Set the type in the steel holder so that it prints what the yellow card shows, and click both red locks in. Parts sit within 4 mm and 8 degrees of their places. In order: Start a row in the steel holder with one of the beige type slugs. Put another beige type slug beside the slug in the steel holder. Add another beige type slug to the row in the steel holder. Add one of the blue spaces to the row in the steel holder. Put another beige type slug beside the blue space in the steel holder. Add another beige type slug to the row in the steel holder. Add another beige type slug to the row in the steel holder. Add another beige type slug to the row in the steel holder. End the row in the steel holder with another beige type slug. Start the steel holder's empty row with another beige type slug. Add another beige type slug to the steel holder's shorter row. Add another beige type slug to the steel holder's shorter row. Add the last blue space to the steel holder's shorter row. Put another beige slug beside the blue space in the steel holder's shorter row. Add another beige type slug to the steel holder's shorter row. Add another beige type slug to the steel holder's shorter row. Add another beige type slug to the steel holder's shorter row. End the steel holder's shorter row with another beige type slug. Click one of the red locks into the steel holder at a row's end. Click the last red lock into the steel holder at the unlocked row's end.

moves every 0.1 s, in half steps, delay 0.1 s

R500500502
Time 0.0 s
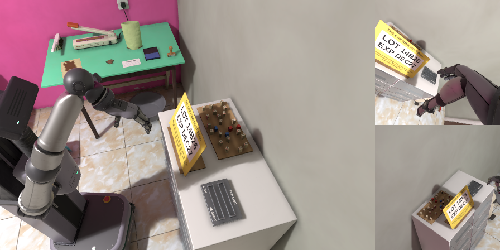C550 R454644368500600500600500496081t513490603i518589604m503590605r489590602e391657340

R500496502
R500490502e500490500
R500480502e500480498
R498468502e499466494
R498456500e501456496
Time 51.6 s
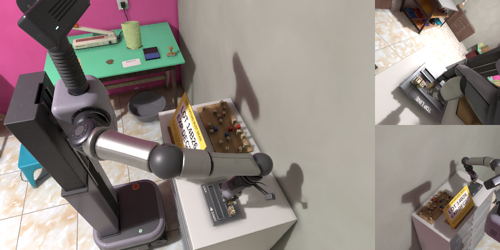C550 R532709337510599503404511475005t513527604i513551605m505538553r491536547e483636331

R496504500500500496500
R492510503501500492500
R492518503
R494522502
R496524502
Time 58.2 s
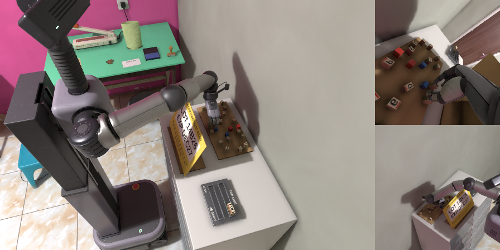C550 R524714429500600500515500401013t513521605i512557605m505536562r492534555e483642395

R509512491
R511514491
R507516493
R504516498
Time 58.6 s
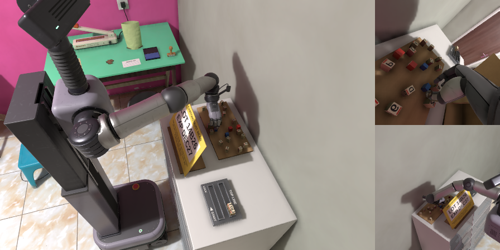C550 R526716428500600500515500401013t513521605i512557605m505536562r492534555e483643394

R500518500
R498518500
R498514500
R498510500t499505500i500497500
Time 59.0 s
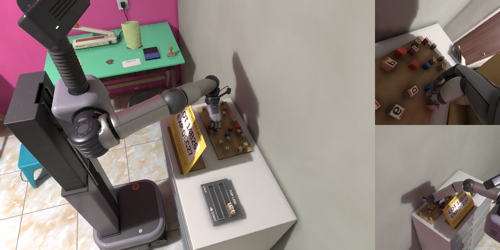C550 R527719428500600500515500401013t513521605i512557605m505536562r492534555e483646395

R498506500i500496500
Rt499505500
Rt500505500i500496500
Rt500505500i500496500
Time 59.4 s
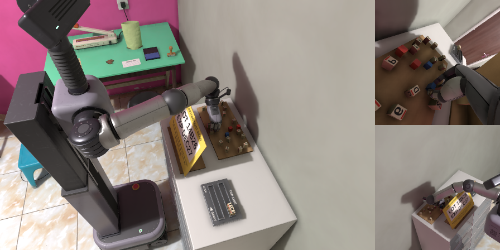C550 R527720428500600500515500401006t512526605i513554605m505536562r492534555e483646395

Rt500501500i500498500
Rt501504499i501496499
Rt501508497i501492497m500500498r500500498
R498498500t501511496i501491497m500500497
R498490500t501511496i501490497r500500497
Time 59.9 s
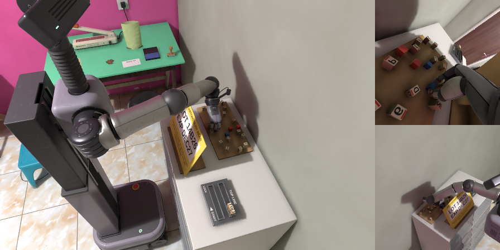C550 R527720428500600500515500401004t513528605i513552605m505536562r492534555e483646395

R498478500t501511497m500500497
R498460500t501510497m500500497r500500498
R499446494500504500500r500500498
R501440466500516500500
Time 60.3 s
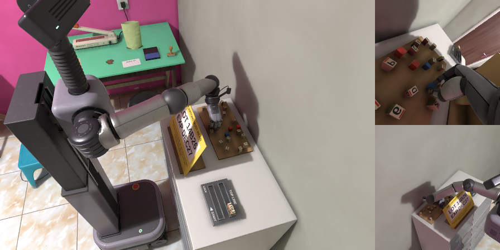C550 R527716428500600500515500401003t513528604i513552605m506536557r492534552e483643394

R502442432500534500500m500500497r500500498e514446447
R505452393500550500500
R505462365500564500500r500501498
R505474351500570500500
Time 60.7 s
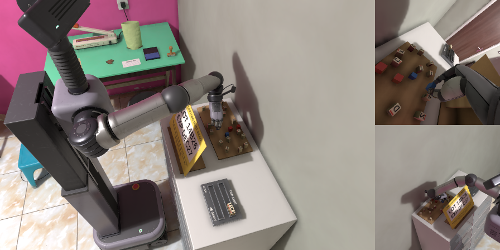C550 R528708417500600500496500400003t513528604i513552605m506537555r492534550e486635383

R505482345500574500500m500501499r500501498
R505488343500574500500
R505492343498574502500
R505496343498574502500
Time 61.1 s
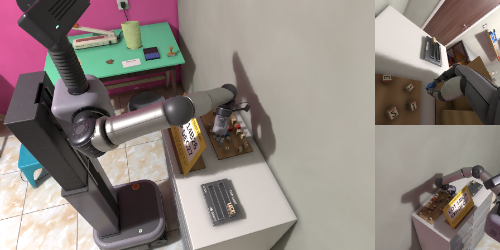C550 R529705395501600501461501408004t513528604i513552605m506537554r492535548e489632369

R505498343498576502500m500500499r500501499
R505502343500576500500
R505504347500574500500
R504508359498568500500
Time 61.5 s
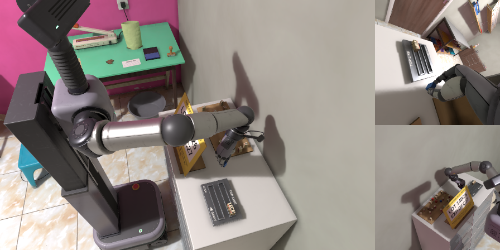C550 R530705369500600500427500432004t513528604i513552605m506537553r491536547e488632351

R504510377498558500500
R502512402498546500500
R502510424500536500500
R499510446500526500500
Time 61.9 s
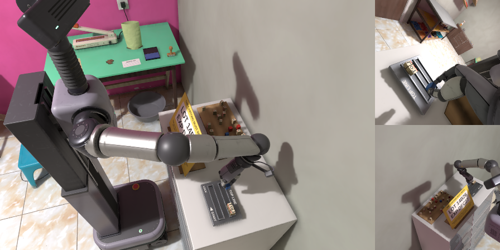C550 R531707348500600500408500461004t513528604i513552605m506537553r491536547e486636340

R499510462498518500500
R500508478498512498500
R499508488
R499506494
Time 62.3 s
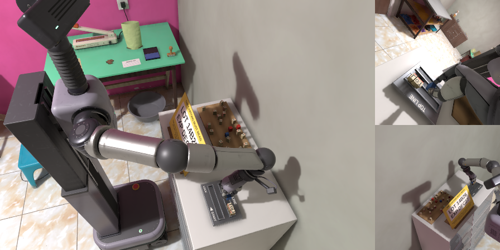C550 R531708340500600500404500473004t513528604i513552605m506537553r491536547e486639337

R498504498500502500500
hold
hold
hold
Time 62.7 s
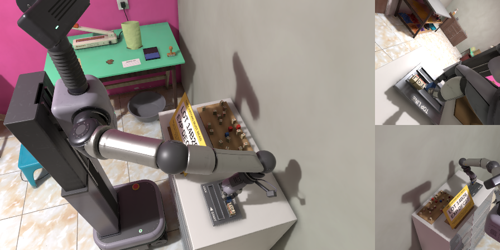C550 R531710339500600500403500475004t513528604i513552605m506537553r491536547e486640337

hold
hold
hold
hold
R498498504
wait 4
